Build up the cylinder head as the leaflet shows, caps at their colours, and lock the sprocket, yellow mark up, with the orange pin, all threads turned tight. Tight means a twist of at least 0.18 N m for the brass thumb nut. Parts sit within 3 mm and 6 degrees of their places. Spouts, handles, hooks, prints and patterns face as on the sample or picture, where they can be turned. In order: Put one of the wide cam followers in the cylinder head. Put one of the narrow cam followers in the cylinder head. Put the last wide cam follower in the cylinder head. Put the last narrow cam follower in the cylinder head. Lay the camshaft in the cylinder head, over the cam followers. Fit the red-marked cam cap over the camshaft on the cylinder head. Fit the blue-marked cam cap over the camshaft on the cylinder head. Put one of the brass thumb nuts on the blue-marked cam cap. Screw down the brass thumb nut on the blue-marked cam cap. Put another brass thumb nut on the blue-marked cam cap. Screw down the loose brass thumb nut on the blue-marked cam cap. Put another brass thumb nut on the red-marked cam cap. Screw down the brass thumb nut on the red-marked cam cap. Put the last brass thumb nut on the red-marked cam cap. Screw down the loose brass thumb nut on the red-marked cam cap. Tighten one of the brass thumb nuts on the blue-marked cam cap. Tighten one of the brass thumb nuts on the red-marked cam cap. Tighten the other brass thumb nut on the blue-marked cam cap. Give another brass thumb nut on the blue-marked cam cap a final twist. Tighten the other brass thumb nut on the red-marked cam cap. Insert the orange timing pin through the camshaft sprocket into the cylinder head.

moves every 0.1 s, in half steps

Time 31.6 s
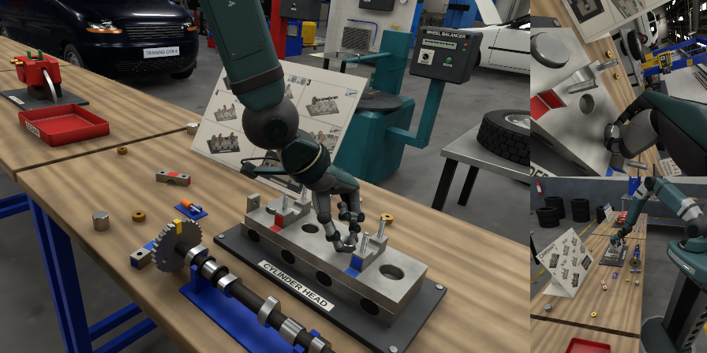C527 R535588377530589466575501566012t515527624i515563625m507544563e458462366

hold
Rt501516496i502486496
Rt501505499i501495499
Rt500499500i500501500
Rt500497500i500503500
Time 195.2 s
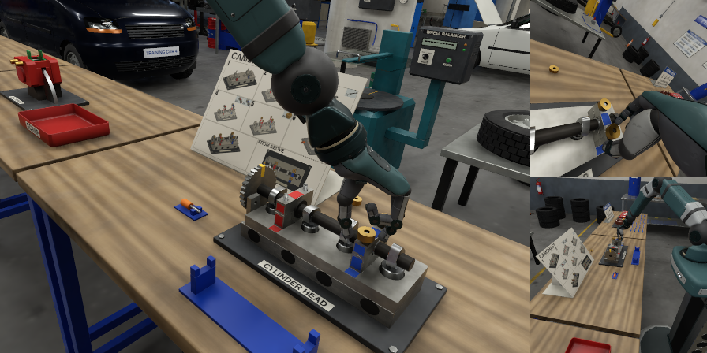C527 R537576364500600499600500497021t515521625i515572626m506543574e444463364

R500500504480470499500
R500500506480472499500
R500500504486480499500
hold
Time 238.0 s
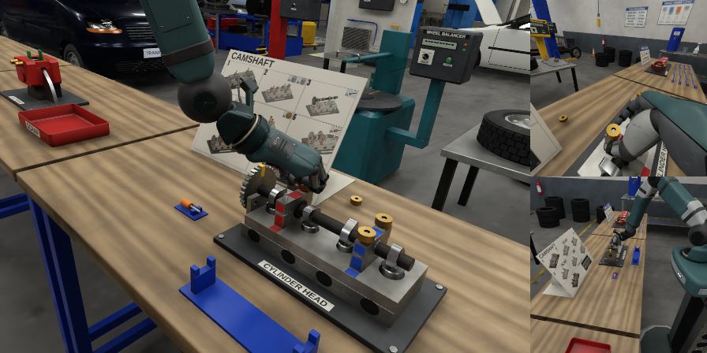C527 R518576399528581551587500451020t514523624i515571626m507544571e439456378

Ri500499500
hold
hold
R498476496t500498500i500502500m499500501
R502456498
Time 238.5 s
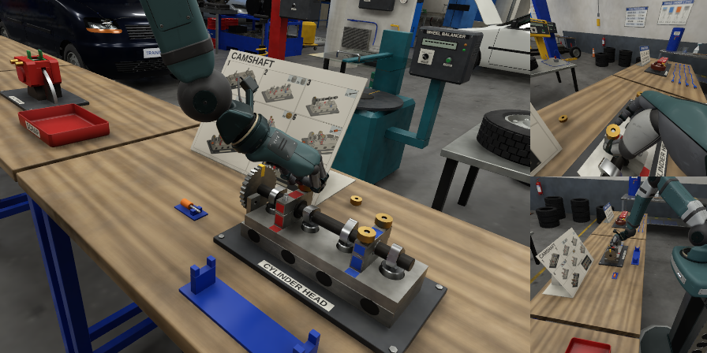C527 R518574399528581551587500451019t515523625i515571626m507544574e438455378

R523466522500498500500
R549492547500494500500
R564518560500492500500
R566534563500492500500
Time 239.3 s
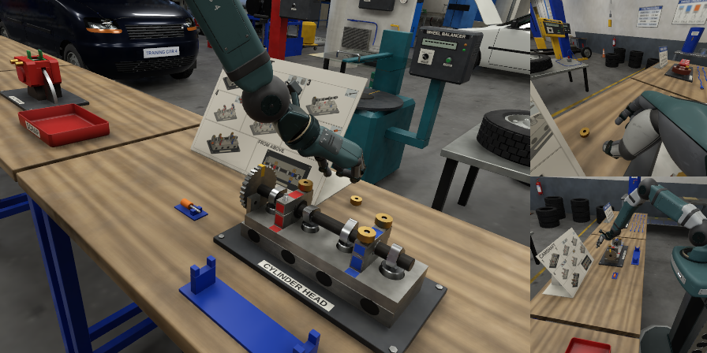C527 R540581420523581553592500460022t515521625i515573626m506544574e446472387

R553556552500494500500
R545556547500494500500
R534550536
R520542523502498498500
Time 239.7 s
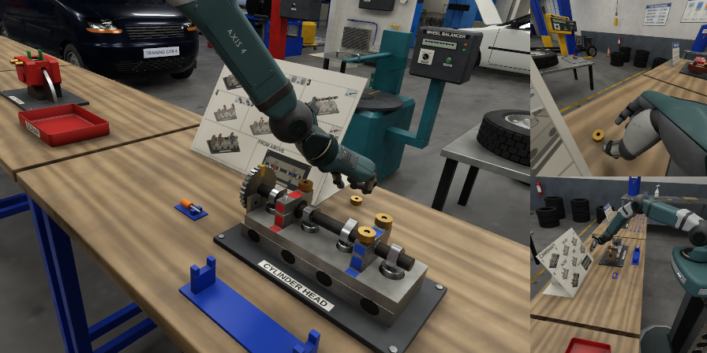C527 R549593430520582554593501464022t515521625i515573626m506544574e450490391

R509524511
hold
hold
hold
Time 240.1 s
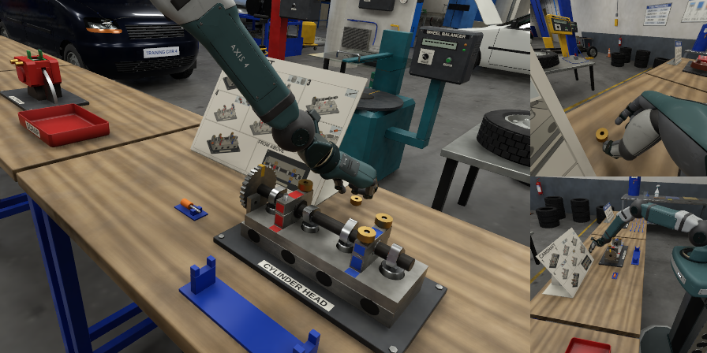C527 R550596431521581555593500464022t515521625i515573626m506544574e451494392

R507510509500498500500
R515520517
R515526521500498500500
R513524519500498500500
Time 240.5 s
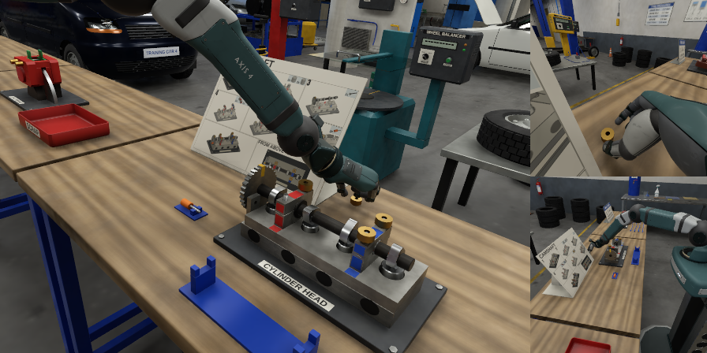C527 R553599434520581555594500465022t515521625i515573626m506544574e451500393

R509524517500498500500
R505520512
R501512508
hold
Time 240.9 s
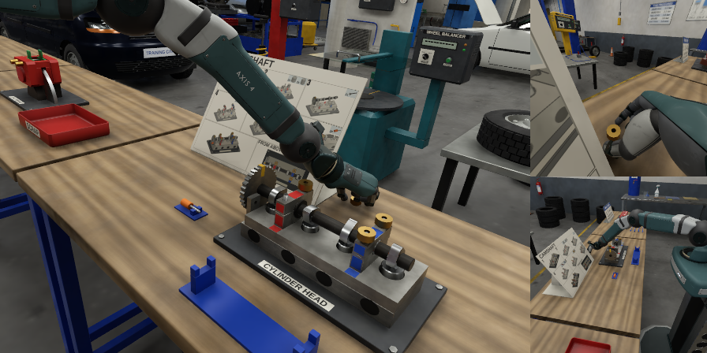C527 R554604437519581555594501466022t515521625i515573626m506544574e451507394

hold
Rt500506500i500494500
hold
Rt500506500i500494500
Rt500505500i500494500
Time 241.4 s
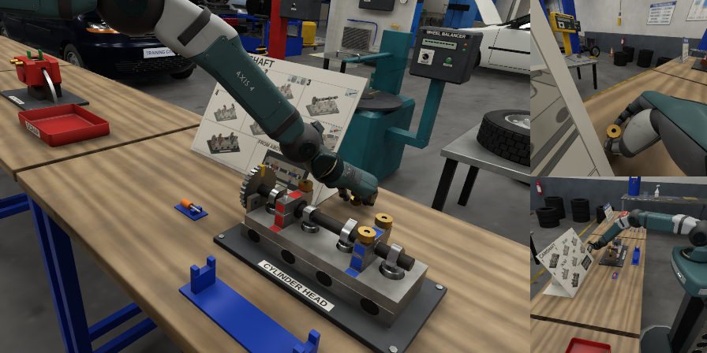C527 R554603437520581555594500466014t515527625i515568626m506544574e451507394

Rt500505500i500494500
Ri500494500
Rt500503499i500495499
Rt501509497i501490497m500500498
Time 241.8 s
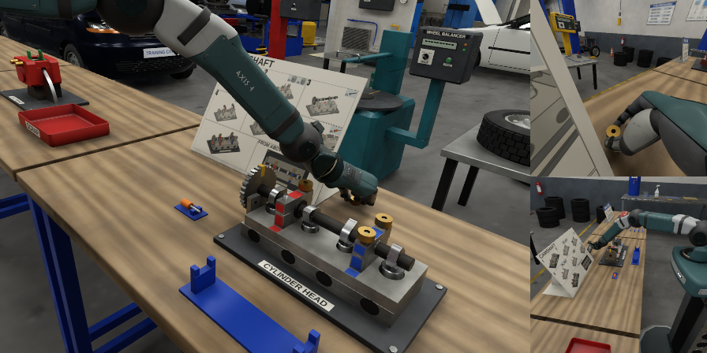C527 R554603437520581555594500466010t515528625i515564626m506544574e451507394

Rt502515495i503485494m500500497
Rt502517495i503485495
R502496500t502518495i503484495m500500497
R502476500m500500497
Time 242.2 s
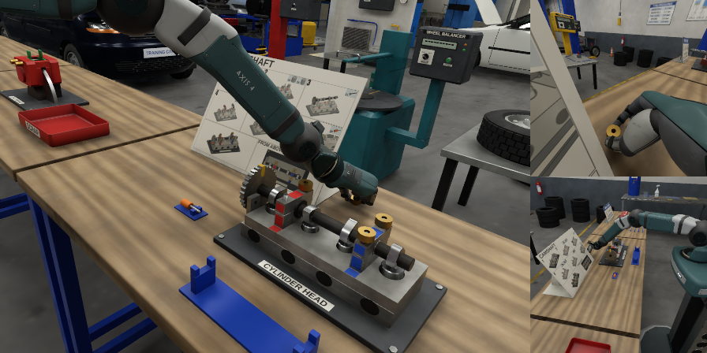C527 R554603437519581555594500466009t515530624i516563626m506544571e451507394

R500456500t502517495m500500497
R500452500m500500497
R500460500
R500476500m500500497
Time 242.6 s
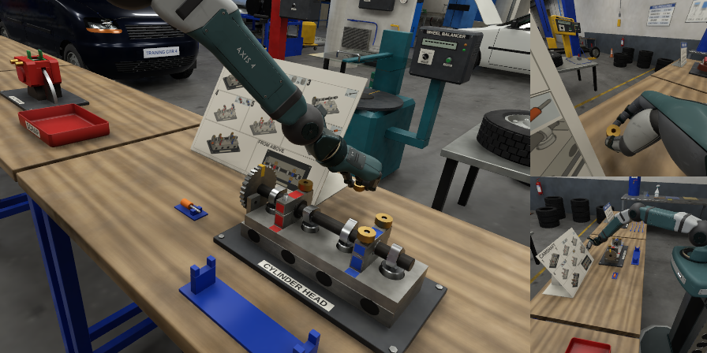C527 R554594437520581555594500466009t515530624i516563626m506544568e451498394

hold
Rt502516495m500500497
hold
R498496498m500501497
R491474487
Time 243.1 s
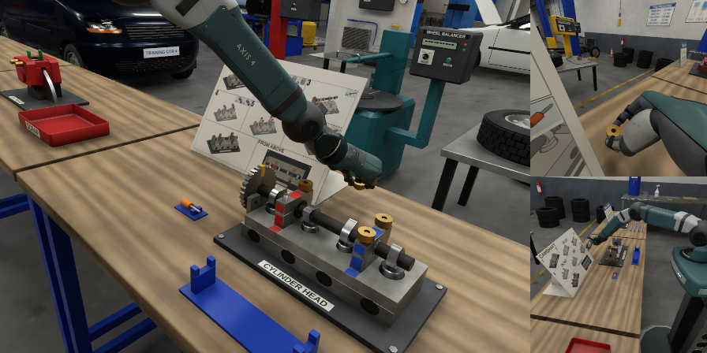C527 R554593437520581555594500466009t515530624i516563626m506544564e450497394

R484450473500502500500
R471438454500506500500
R460438437500508500500
R455444431500508500500
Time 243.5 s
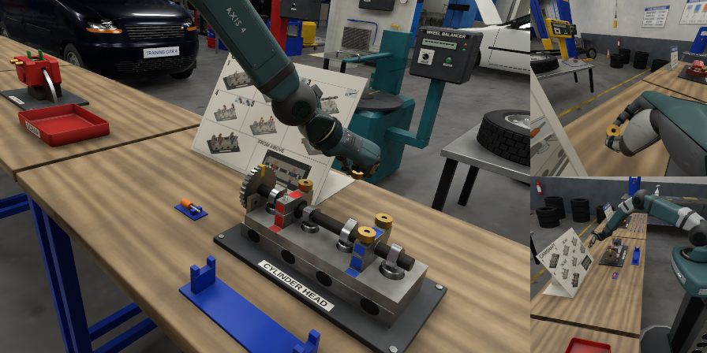C527 R548582428522581554593500462009t515530624i516563626m506545563e448480390

R451450429500508500500
R447456428500508502500
R443458426500510502500
R441466426500510500500
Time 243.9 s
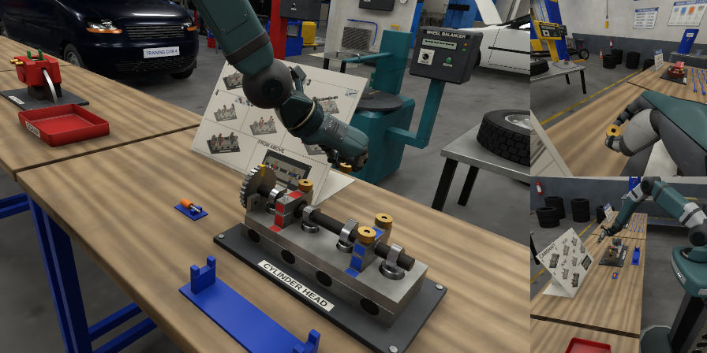C527 R537572412526581553590500456009t515530624i516563626m506545563e442463383

R437472428500510500500
R433480429500510502500
R428490431498510502500
R424504439498508502500
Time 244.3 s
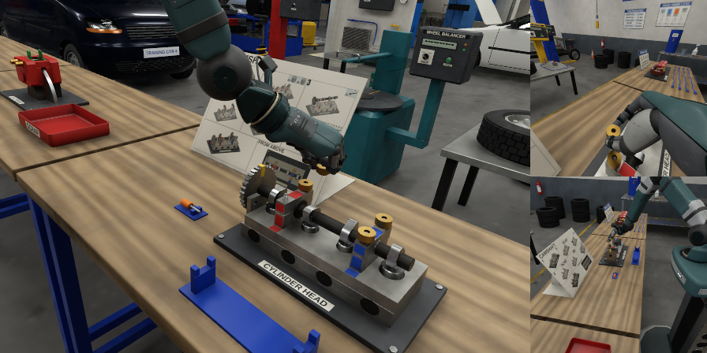C527 R523567397530581551586499450009t515530624i516563626m506545563e435452376

R425516451500508500500
R438522468
R455522481
R476516492500500502500
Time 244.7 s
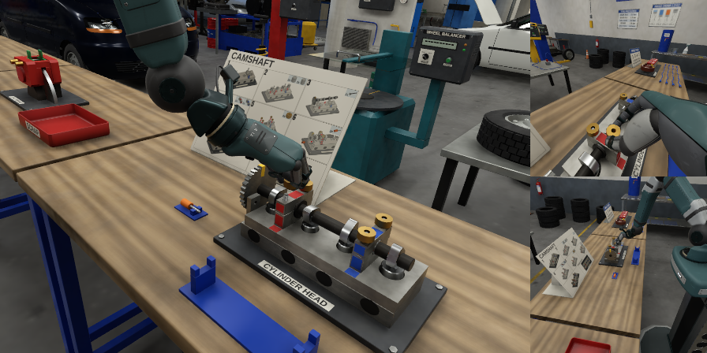C527 R510571389532581549584499446009t515530624i516563626m506545563e434449373

hold
hold
R502498500500500500500t503516495
hold
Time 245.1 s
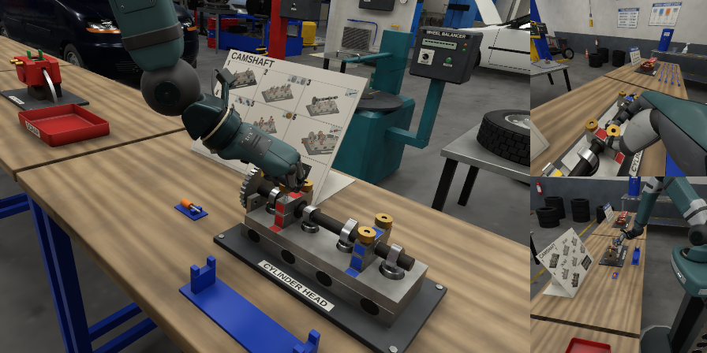C527 R509571389532581549584500446009t515530624i516563626m506545563e434449373

R500500500
hold
R500502500498498500500
R500504500
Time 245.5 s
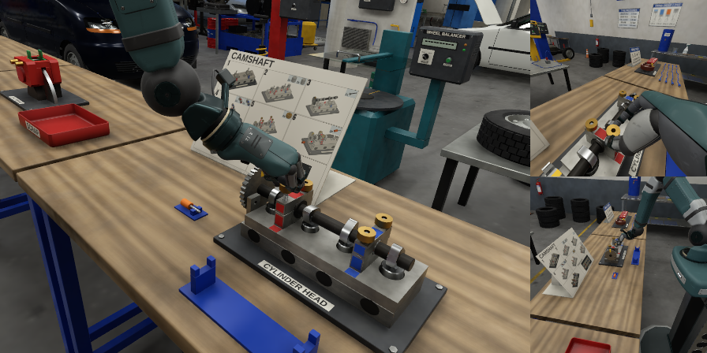C527 R509572389531582549585499447009t516530624i516563626m506545563e434449373

R500508500498498502500
R500512500
R500514500500500500500
R500512500
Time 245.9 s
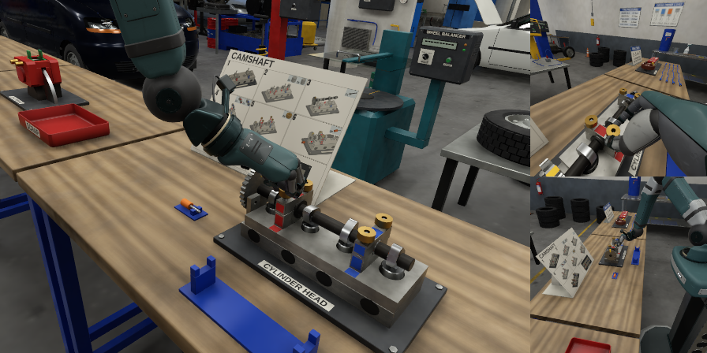C527 R509574389531582548585499447009t516530624i516563626m506545563e435451374

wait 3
Rt502512497i501487496
Rt500504499i500496499
Rt500499500i500501500
Rt500497500i500503500
Rt500495500i500505500
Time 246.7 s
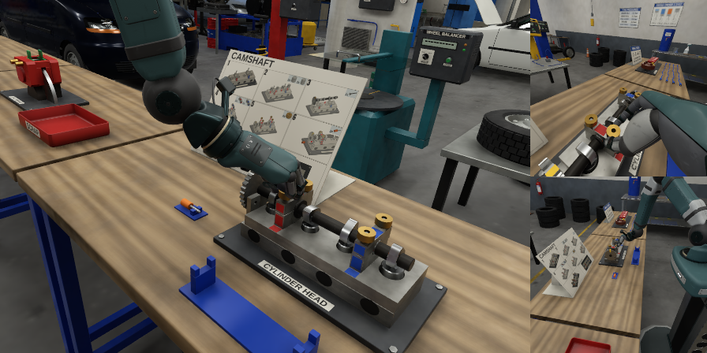C527 R509575389531582548585499447012t515528624i516566626m506545563e436452374

Rt500494500i500506500m500499505
Rt500496500m500499506
Rt500499500i500501499m500500506
R500500500498498502500t500496500i499504499m500500506
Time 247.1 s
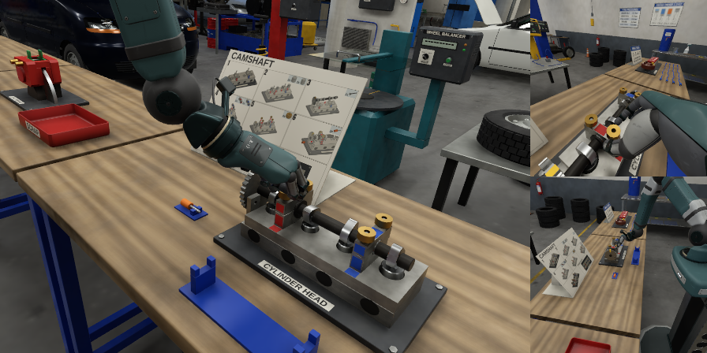C527 R509575389531582548585499447019t515523624i516570626m506544569e436452374

R496498498491494509500t500486500i499513500m500500505
R494496496483486515500m500500502
R492496493481482519500i500510500m500500503
R491496491481482521500
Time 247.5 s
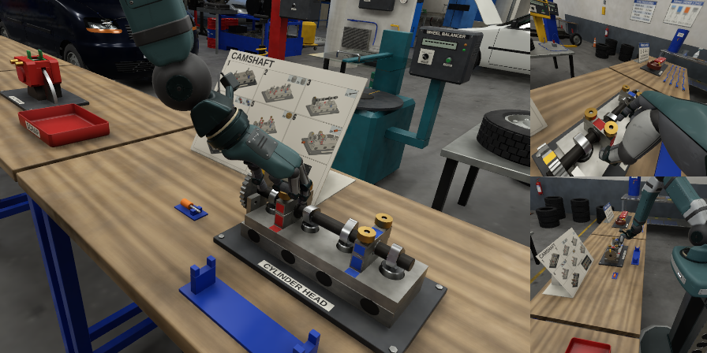C527 R507575388517590541590503456038t515510624i515584626m506544573e434449373

R489496491481482519500
R486496493483480517500
R484496495483480517500
R484496495483478517500
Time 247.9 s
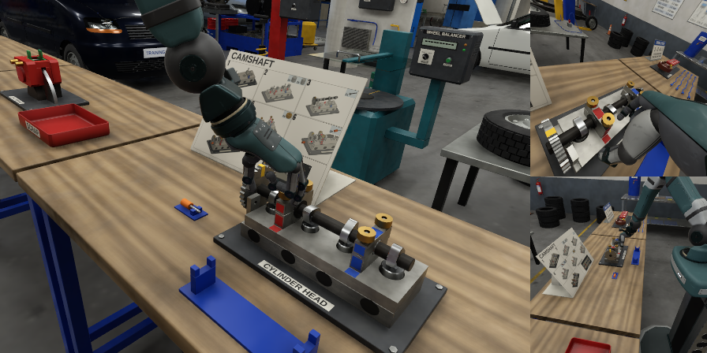C527 R504574386502595531594509467040t515510624i515585625m506544574e431446373

R484494497485478515500
R484494497485478515500
R486496499485476513500
R488498499487476513500
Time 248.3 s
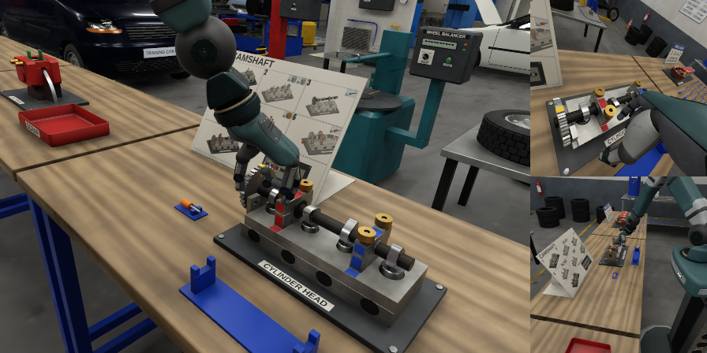C527 R500573385487597519597516482040t515509624i515585625m506544574e429445373

R490498501487476513500
R490496503489476511500
R485498513494482506500
R484500525498490502500
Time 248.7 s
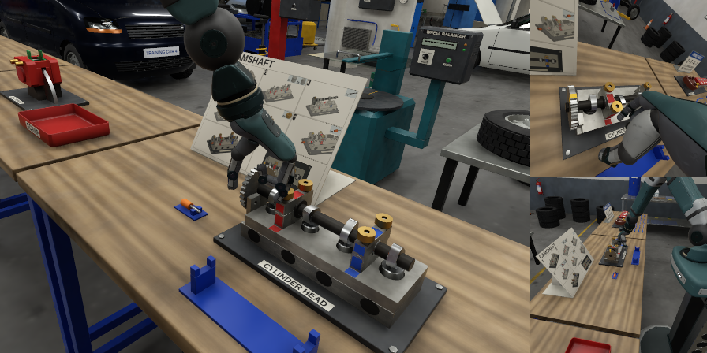C527 R497573386478597508597523496040t515509624i515585625m506544574e429444373

R497500538500492500500
R515500547500490500500
R535500546500492500500
R544502533500496500500i501508500
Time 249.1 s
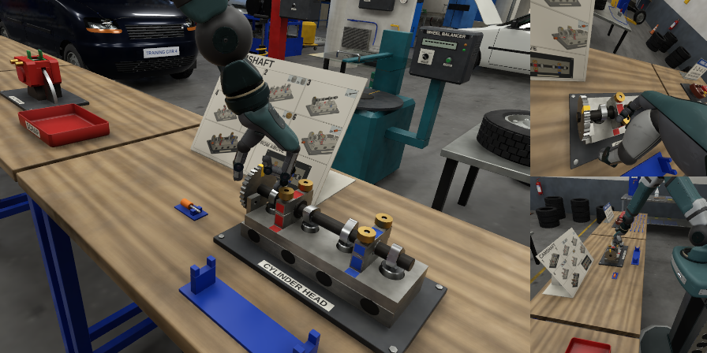C527 R499573393477597507597523502036t515509624i515578625m506544574e430446377

R540502507500500500500i500509500
R525500482500504500500i500503500
R504498464500508498500
R485500457500510500500i500498500
